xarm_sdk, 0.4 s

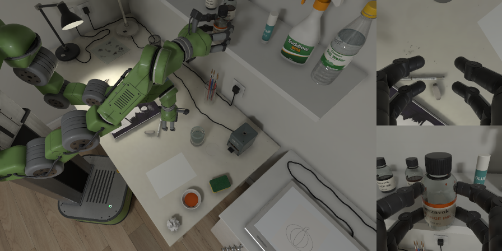R 736 231 662, 59 80 -15, 80 -59 -1, 34, tips 19 -25 145, 18 25 146, -18 25 146, -18 -25 146. L 559 197 136, 0 -1 -100, -6 -100 1, 36, tips 19 26 146, 18 -26 146, -18 -26 147, -18 26 147. Camera 707 -339 1081, -6 49 -87, 99 10 -1
right.set_servo_cartesian([736.3, 231.4, 662.3, -175.2, -81.4, 48.7])
right.set_gripper_position(230)
right.move_thumb(19.2, -24.9, 145.3)
right.move_index(18.4, 25.3, 145.7)
right.move_middle(-18.4, 25.2, 145.7)
right.move_ring(-18.4, -25.1, 145.6)
left.set_servo_cartesian([559.5, 196.6, 135.9, 179.6, 0.0, -3.2])
left.set_gripper_position(241)
left.move_thumb(18.5, 25.8, 146.5)
left.move_index(18.4, -25.9, 146.3)
left.move_middle(-18.4, -25.8, 146.7)
left.move_ring(-18.4, 25.6, 146.7)

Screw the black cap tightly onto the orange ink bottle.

right.set_servo_cartesian([771.6, 283.3, 656.1, -177.5, -81.6, 43.4])
right.set_gripper_position(129)
right.move_thumb(19.1, 9.0, 128.3)
right.move_index(17.4, -21.7, 118.7)
right.move_middle(-19.4, -21.3, 120.1)
right.move_ring(-19.4, 22.6, 116.8)
left.set_servo_cartesian([559.5, 196.8, 135.9, 179.6, 0.0, -3.2])
left.set_gripper_position(240)
left.move_thumb(18.3, 26.1, 146.2)
left.move_index(18.4, -26.1, 146.1)
left.move_middle(-18.4, -25.9, 146.7)
left.move_ring(-18.4, 25.9, 146.8)
